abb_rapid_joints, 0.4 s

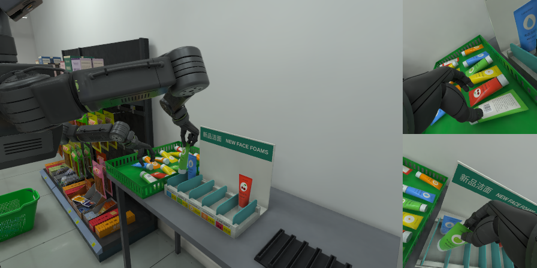R joints 106 30 -119 101 66 -60 102, 569 -97 235, -7 18 -98, 94 -30 -12, 3, tips 12 30 105, 20 45 106, 5 46 105, -8 34 48, -18 34 44. L joints 32 37 -57 113 11 -76 75, 504 112 109, 9 -15 -98, -98 -18 -6, 44, tips 12 -11 104, 20 -68 106, 5 -67 106, -8 -34 56, -18 -32 50. Torso joints 827. Base. Camera -7 -740 535, 69 67 -28, 70 -71 1
T_ROB_R: MoveAbsJ [105.6,30.4,-119.2,100.8,66.1,-59.9,101.8], vmax, fine, tool0;
T_ROB_R: g_MoveTo 2.8;
T_ROB_R: Set_thumb [12.2,29.7,104.8];
T_ROB_R: Set_index [19.7,44.7,106.1];
T_ROB_R: Set_middle [4.6,45.6,104.6];
T_ROB_R: Set_ring [-8.2,34.4,47.6];
T_ROB_R: Set_little [-18.1,33.8,43.6];
T_ROB_L: MoveAbsJ [32.5,36.6,-57.3,112.9,11.5,-76.4,75.0], vmax, fine, tool0;
T_ROB_L: g_MoveTo 43.8;
T_ROB_L: Set_thumb [11.9,-11.0,104.0];
T_ROB_L: Set_index [19.8,-67.6,105.5];
T_ROB_L: Set_middle [4.8,-67.2,105.6];
T_ROB_L: Set_ring [-8.5,-33.5,55.7];
T_ROB_L: Set_little [-18.0,-32.4,49.8];
Set_torso [827.3];
Set_base [0.0,0.0,0.0];

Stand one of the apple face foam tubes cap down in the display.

T_ROB_R: MoveAbsJ [107.1,34.9,-124.6,102.2,56.1,-52.1,88.3], vmax, fine, tool0;
T_ROB_R: g_MoveTo 0.0;
T_ROB_R: Set_thumb [13.7,46.3,98.8];
T_ROB_R: Set_index [17.5,35.0,102.2];
T_ROB_R: Set_middle [4.4,39.9,101.6];
T_ROB_R: Set_ring [-8.2,34.5,47.3];
T_ROB_R: Set_little [-17.8,33.8,43.6];
T_ROB_L: MoveAbsJ [55.4,35.4,-84.8,105.4,23.2,-82.1,79.2], vmax, fine, tool0;
T_ROB_L: g_MoveTo 44.4;
T_ROB_L: Set_thumb [12.0,-10.8,104.0];
T_ROB_L: Set_index [19.8,-67.9,105.7];
T_ROB_L: Set_middle [4.7,-67.6,105.8];
T_ROB_L: Set_ring [-8.5,-33.5,55.8];
T_ROB_L: Set_little [-17.7,-32.5,49.8];
